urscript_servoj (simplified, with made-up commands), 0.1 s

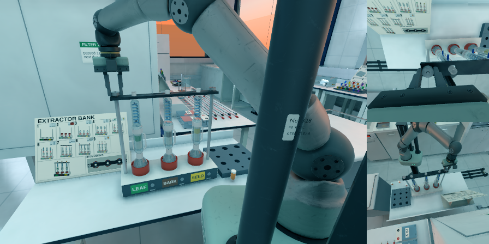R joints -75 39 -34 62 21 84 26, 371 518 429, 0 0 -100, 34 -94 0, 29. Torso joints 568. Base. Camera -281 272 569, 93 0 -36, 0 -100 1
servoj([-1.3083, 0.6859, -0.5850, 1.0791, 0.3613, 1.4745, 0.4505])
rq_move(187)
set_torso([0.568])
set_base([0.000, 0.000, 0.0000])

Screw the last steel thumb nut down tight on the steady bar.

servoj([-1.3667, 0.7119, -0.7111, 1.0803, 0.4449, 1.4897, 0.9029])
rq_move(255)
